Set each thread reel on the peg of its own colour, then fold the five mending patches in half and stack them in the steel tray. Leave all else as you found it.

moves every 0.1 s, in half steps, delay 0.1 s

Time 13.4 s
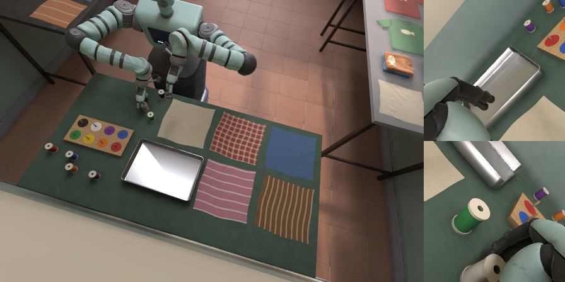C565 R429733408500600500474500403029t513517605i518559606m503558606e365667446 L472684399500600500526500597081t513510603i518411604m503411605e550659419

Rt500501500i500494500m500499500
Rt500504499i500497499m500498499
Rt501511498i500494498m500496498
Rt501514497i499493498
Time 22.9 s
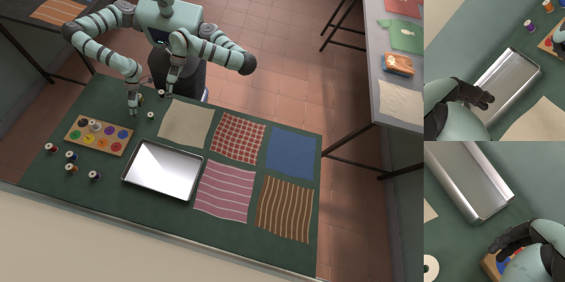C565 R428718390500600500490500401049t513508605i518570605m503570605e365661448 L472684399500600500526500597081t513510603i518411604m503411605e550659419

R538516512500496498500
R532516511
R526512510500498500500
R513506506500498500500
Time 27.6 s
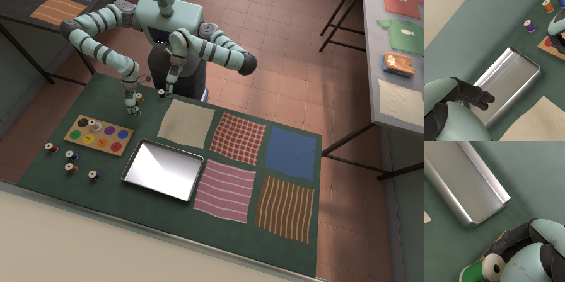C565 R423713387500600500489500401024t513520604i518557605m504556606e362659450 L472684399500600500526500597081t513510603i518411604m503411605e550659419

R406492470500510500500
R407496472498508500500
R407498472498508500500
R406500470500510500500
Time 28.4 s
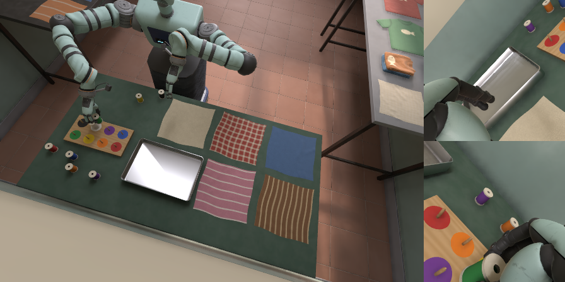C565 R381712373500600500476500403024t513520604i518557605m504556606e348662460 L472684399500600500526500597081t513510603i518411604m503411605e550659419

R428500479498506500500
R436502481498506502500
R445504484500506502500
R453508485500504500500
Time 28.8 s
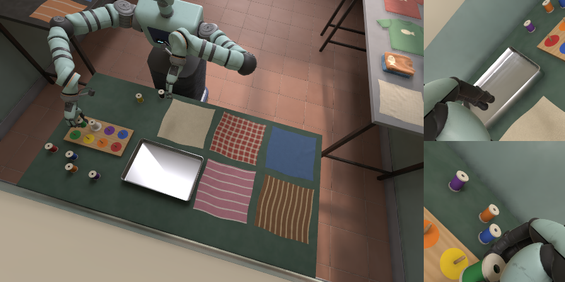C565 R364713368500600500471500404024t513520604i518557605m504556606e346665461 L471684399500600500526500597081t513510603i518411604m503411605e550659419

R458512488498504500500
R464512491
R470512490498502500500
R472512492500504500500
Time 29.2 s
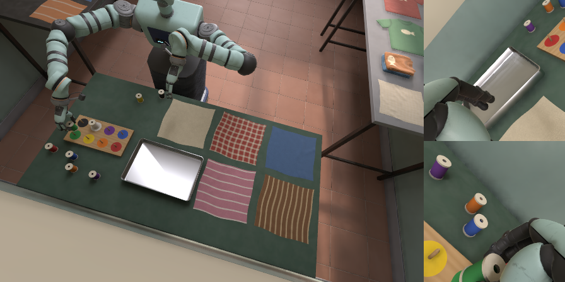C565 R355716364501600500468500405024t513520604i518557605m504556606e346668460 L471684399500600500526500597081t513510603i518411604m503411605e550659419

R477510493t502517496
R488504498
hold
hold
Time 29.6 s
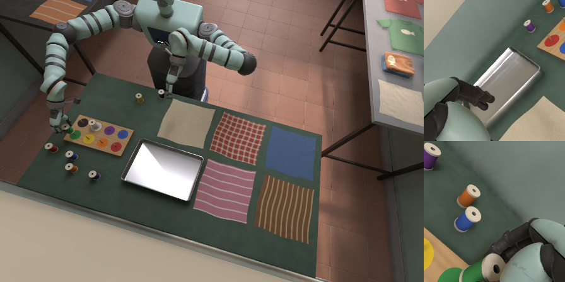C565 R350719362501600500466501406024t513520605i518557605m504556606e347670459 L471684399500600500526500597081t513510603i518411604m503411605e550659419

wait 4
R503496504
hold
hold
R501498504
R499502504
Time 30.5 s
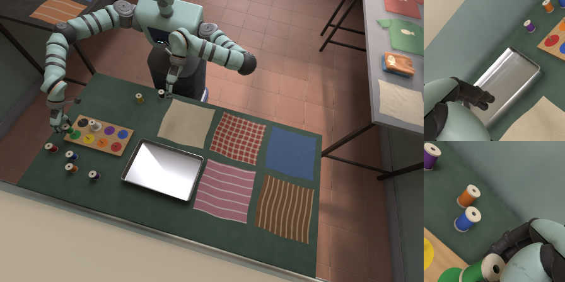C565 R350719363501600500466500406024t513520605i518556605m504556606e347670459 L471684399500600500526500597081t513510603i518411604m503411605e550659419

R498506502
R500506502
R500506502
R500508502
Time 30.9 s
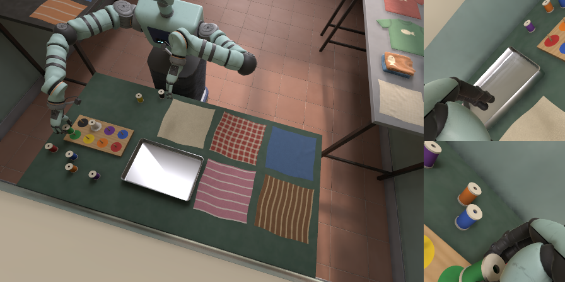C565 R349721363501600500466501406024t513520605i518556605m504556606e347671459 L471684399500600500526500597081t513510603i518411604m503411605e550659419

R503508504
R503508504
R501508504
R500508502
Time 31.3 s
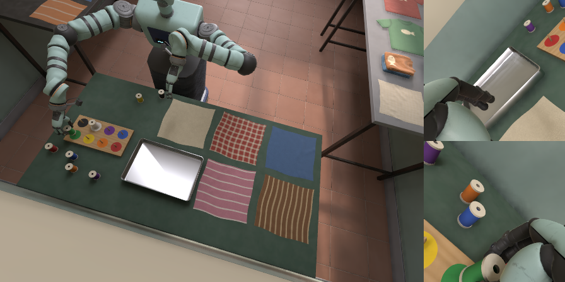C565 R349723363501600500466500406024t513520605i518556605m504556606e347672459 L471684399500600500526500597081t513510603i518411604m503411605e550659419

R500506502
R501506504
R503508504
R502508502
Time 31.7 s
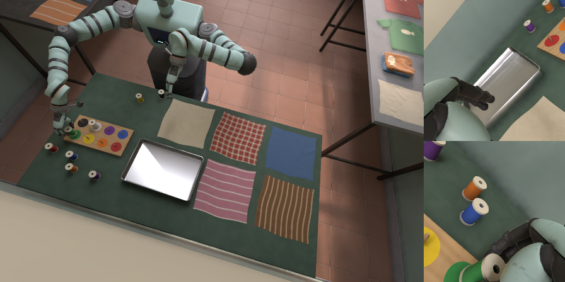C565 R349726363501600500466500406024t513520605i518556605m504556606e347673459 L471684399500600500526500597081t513510603i518411604m503411605e550659419

R500508502
R501508504
R501506504
R500506502
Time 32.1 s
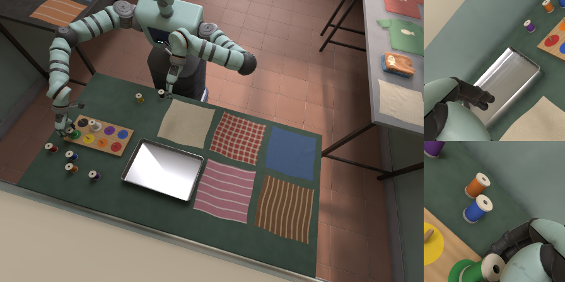C565 R349728363501600500466500406024t513520605i518556605m504556606e347674458 L471684399500600500526500597081t513510603i518411604m503411605e550659419

R500508502
hold
R500496502
hold
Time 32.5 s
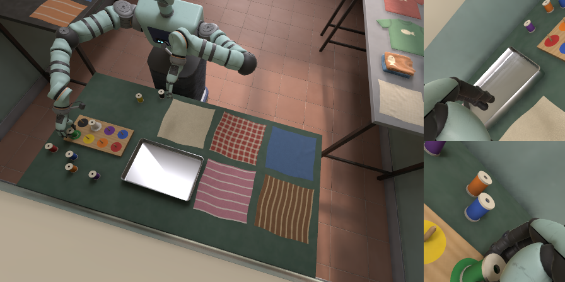C565 R349730363501600500466500406024t513519605i518556605m504556605e347675458 L472684400500600500526500597081t513510603i518411604m503411605e550659419

R500498502
hold
hold
R501498504
Rt502515496i499491497m500495498
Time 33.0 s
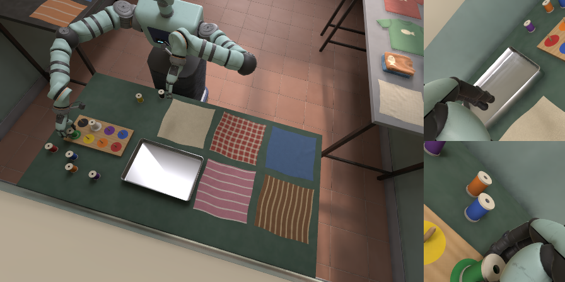C565 R349729362501600500466500406024t513519605i518556605m504556605e347675458 L472684399500600500526500597081t513510603i518411604m503411605e550659419

Rt501506499i500497499m500498499
Rt500499500i500501500m500501500
Ri500501500m500501500
Rt500498500i500502500m500502500
Rt500498500i500502500m500502500
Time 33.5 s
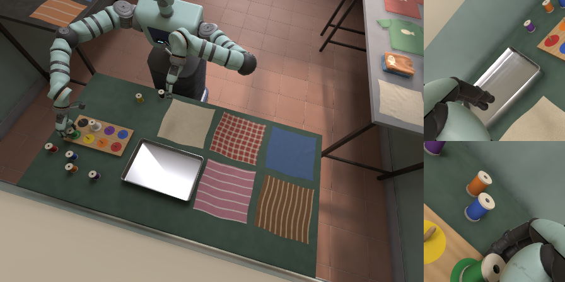C565 R349730363501600500466500406028t513517605i518559605m503558605e347675458 L471684399500600500526500597081t513510603i518411604m503411605e550659419

Rt500495500i500505500m500506500
Rt500493500i500509500m500510500
Rt499495500m500508500
hold
hold
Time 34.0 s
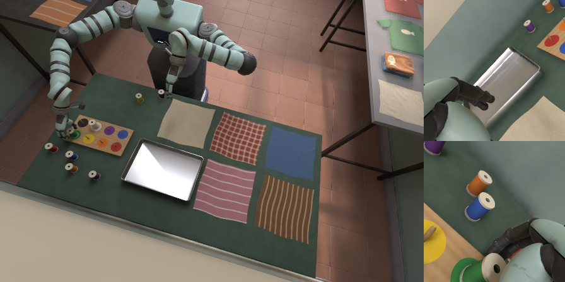C565 R349730363501600500466500406043t513511605i518567605m503566606e347675458 L471684399500600500526500597081t513510603i518411604m503411605e550659419

hold
Ri499500500
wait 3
R501480504
R501462504i500501500m500501500
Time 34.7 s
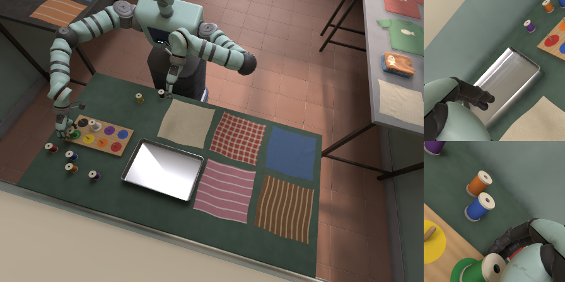C565 R349729363501600500466500406045t512510605i517568605m503568606e347675458 L471684399500600500526500597081t513510603i518411604m503411605e550659419

R503460504
R505462503t500499500m500501500
R509468509
R521472519500498500500i500501500m500501500
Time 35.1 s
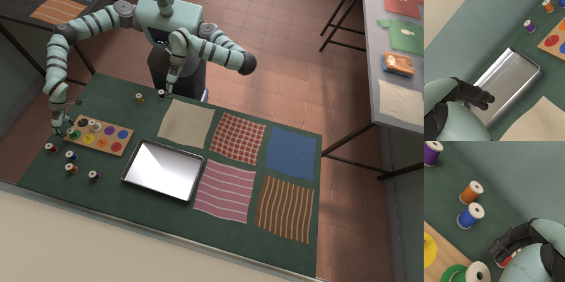C565 R350721363501600500466500406046t512510605i517569605m503569606e347671459 L472684399500600500526500597081t513510603i518411604m503411605e550659419

R540472536500496500500t500499500
R558474552500494500500t500499500m500501500
R570478562500494500500
R579486569500494500500t500499500i500501500m500501500
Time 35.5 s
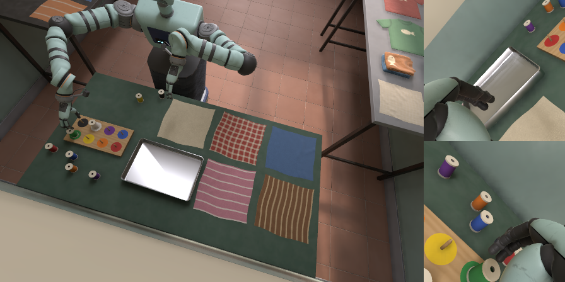C565 R360716371500600499470499405048t512509605i517569605m503570605e343666464 L471684399500600500526500597081t513510603i518411604m503411605e550659419

R584492570502492500500
R581498569502492500500
R582500571502492500500
R584500572502492498500
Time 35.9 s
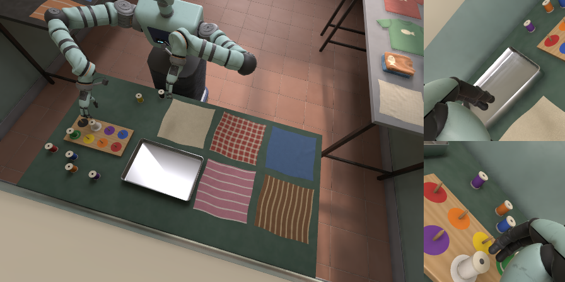C565 R378715386499600499475499403049t512509605i517570605m503570605e340662470 L471684399500600500526500597081t513510603i518411604m503411605e550659419

R584500572502492498500
R584502570502492500500
R579504565502492500500
R572504560502492500500
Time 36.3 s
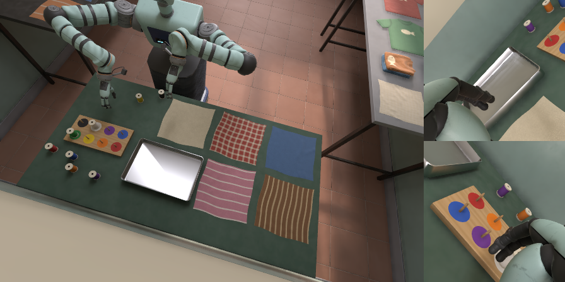C565 R396716401499600499480499402049t512509605i517570605m503570605e341659470 L471684399500600500526500597081t513510603i518411604m503411605e550659419

R565506555502494500500
R558508550502496500500
R551510545502496500500
R544514538500494498500
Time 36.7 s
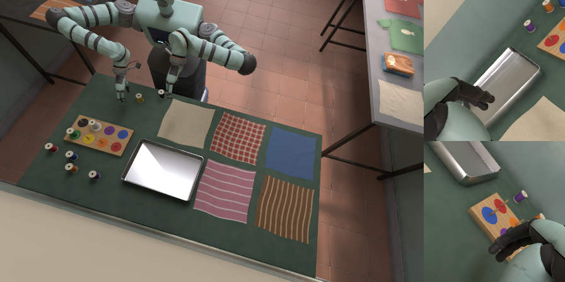C565 R410718413499600499485499401049t512509605i517570605m503570605e345658465 L472684399500600500526500597081t513510603i518411604m503411605e550659419

R535514533
R531514528502498500500
R528514524502496500500
R523510521
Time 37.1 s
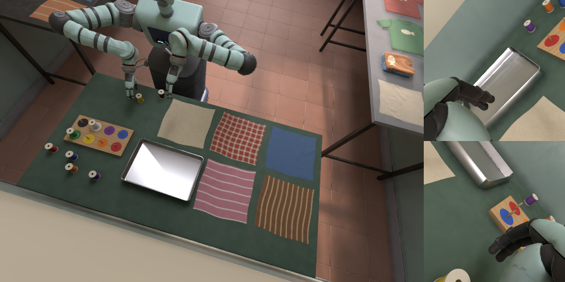C565 R418722419500600500487500401049t512509605i517570605m503570605e349658460 L472684399500600500526500597081t513510603i518411604m503411605e550659419

R512504514
hold
hold
hold
hold
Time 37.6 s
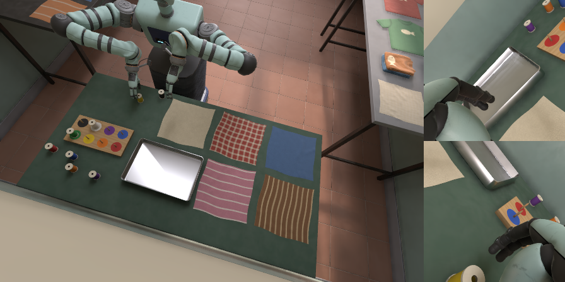C565 R420723421500600500488500401049t512509605i517570605m503570605e351659458 L472684399500600500526500597081t513510603i518411604m503411605e550659419

hold
hold
R498498500
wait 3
R501504504
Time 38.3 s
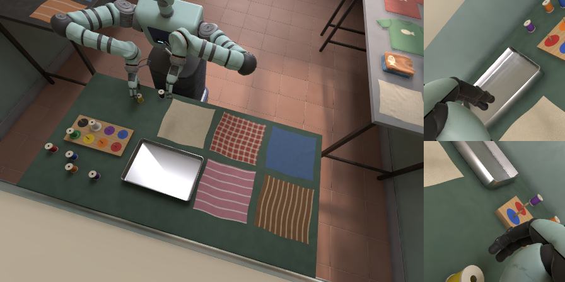C565 R420723421500600500488500401049t512509605i517570605m503570605e351659458 L472684399500600500526500597081t513510603i518411604m503411605e550659419

R501510504
R500518502t501505500i500497500m500498500
R500524502t500502500i500498500
R500528502t500503500i500498500
